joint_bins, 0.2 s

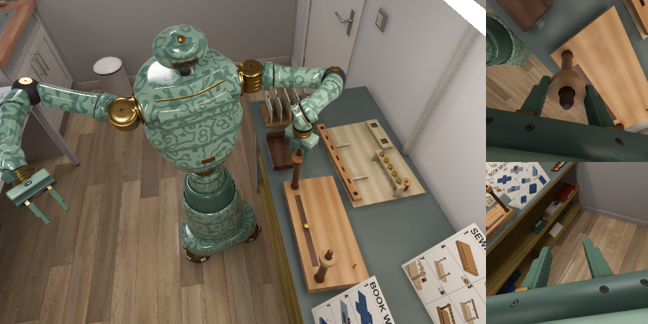R joints 63 126 -57 115 -42 49 -64, 363 -495 393, 77 36 -53, 42 -91 0, 46. L joints 88 68 -70 127 -130 127 128, 369 292 251, 1 0 -100, 91 41 1, 49. Torso joints 374. Base. Camera 995 -154 1173, -58 21 -79, 39 92 -4

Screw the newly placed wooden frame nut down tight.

128 128 128 128 128 128 128 108 135 129 119 127 133 122 54 91 128 128 128 128
